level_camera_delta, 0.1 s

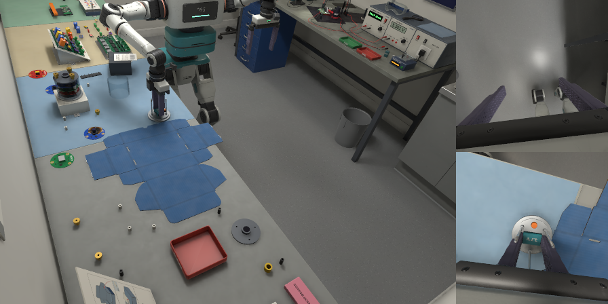R -213 915 1228, 0 100 0, 58 0 -81, 43. L 241 713 1529, 0 100 0, -86 0 -51, 128. Base. Camera 948, 8 68 73, 99 -11 0

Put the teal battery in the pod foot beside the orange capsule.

R499507500500500500490 L500500500
